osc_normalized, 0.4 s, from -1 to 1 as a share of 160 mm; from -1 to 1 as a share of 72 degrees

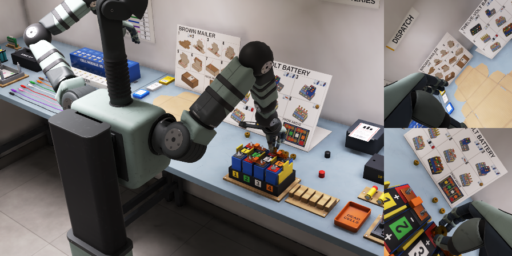R 493 -245 127, 0 1 -100, 99 14 0, 14, tips 14 26 104, 20 52 106, 5 54 105, -8 36 47. L 434 359 401, 0 0 -100, -100 0 0, 81, tips 13 10 103, 18 -89 104, 3 -89 105, -11 -90 102. Base. Camera -822 -1018 1087, 66 57 -50, 63 -78 -6

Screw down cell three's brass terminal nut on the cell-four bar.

[0.007, 0.002, 0.002, 0.001, 0.003, -0.559, 1.00, -0.003, 0.031, -0.012, 0.002, -0.014, -0.007, 0.001, -0.008, -0.001, 0.000, 0.000, 0.000, 0.001, 0.005, -0.002, 0.000, 0.000, 0.000, -1.00, 0.000, 0.000, 0.000, 0.000, 0.000, 0.000, 0.000, 0.000, 0.000, 0.000, 0.000, 0.000, 0.000, 0.000, 0.000]
